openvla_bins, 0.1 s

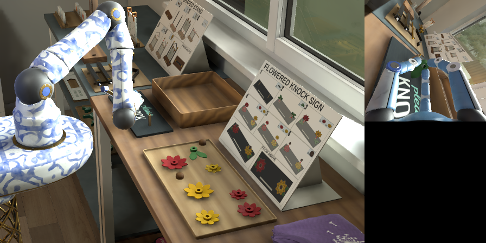R -188 -112 2107, -1 -40 91, 89 -42 -18, 18, tips 0 -18 147, 11 7 145, -16 10 147. Base. Camera 930, 2 -89 -46

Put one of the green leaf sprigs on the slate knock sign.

128 129 127 128 128 128 5 128 128 128 128 128 128 128 128 128 128 128 128
